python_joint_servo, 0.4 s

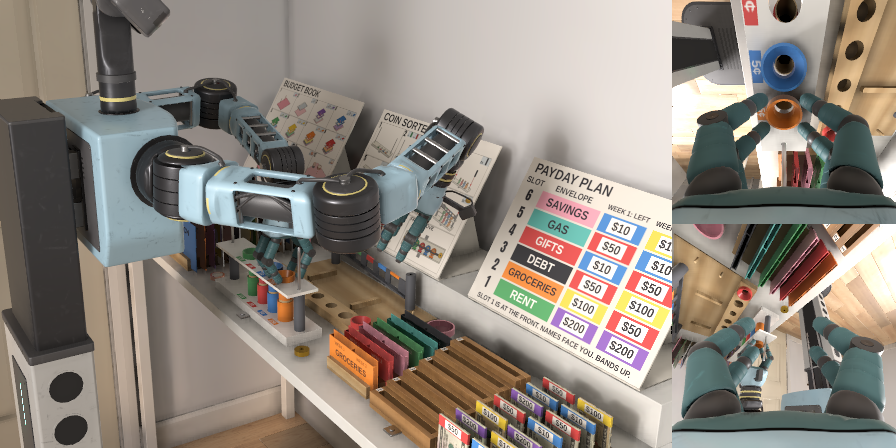R joints 87 64 -76 91 -66 105 -7, 438 -291 252, -27 33 -90, -77 -64 0, 59, tips 19 -38 131, 19 38 131, -19 38 131, -19 -38 131. L joints 93 12 -102 107 -91 78 95, 350 -33 123, 0 0 -100, 100 0 0, 32, tips 19 24 130, 19 -24 131, -19 -24 131, -19 24 131. Torso joints 712. Base. Camera -395 -1441 788, 49 80 -34, 85 -52 0
right.servo_j([1.510, 1.118, -1.334, 1.588, -1.152, 1.833, -0.129])
right.gripper.move(0.059)
right.move_thumb(0.019, -0.038, 0.131)
right.move_index(0.019, 0.038, 0.131)
right.move_middle(-0.019, 0.038, 0.131)
right.move_ring(-0.019, -0.038, 0.131)
left.servo_j([1.620, 0.214, -1.786, 1.872, -1.588, 1.360, 1.655])
left.gripper.move(0.032)
left.move_thumb(0.019, 0.024, 0.130)
left.move_index(0.019, -0.024, 0.131)
left.move_middle(-0.019, -0.024, 0.131)
left.move_ring(-0.019, 0.024, 0.131)
torso.move(0.712)
base.move(0.000, 0.000, 0.000)

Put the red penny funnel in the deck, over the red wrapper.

right.servo_j([1.510, 1.117, -1.334, 1.587, -1.153, 1.833, -0.131])
left.servo_j([1.656, 0.179, -1.722, 1.705, -1.507, 1.424, 1.515])
left.gripper.move(0.037)
left.move_thumb(0.019, 0.026, 0.131)
left.move_index(0.019, -0.027, 0.131)
left.move_middle(-0.019, -0.027, 0.131)
left.move_ring(-0.019, 0.027, 0.131)
